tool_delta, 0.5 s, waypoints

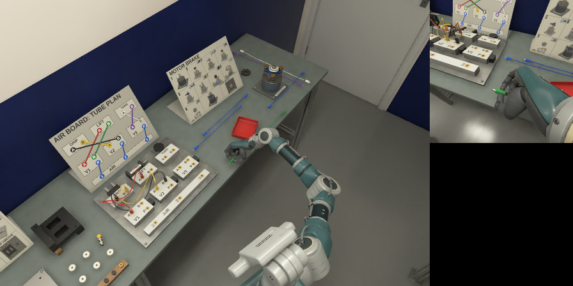R 80 1226 852, -31 87 -39, -78 0 63, 2, tips 18 34 106, 19 57 107, 7 45 63, -10 43 56, -22 42 51. Base. Camera 2100, 0 79 62, 100 0 0

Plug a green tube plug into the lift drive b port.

R561501394498483491498t501509495i502491495m500500500r500500500l500500501 B500500500
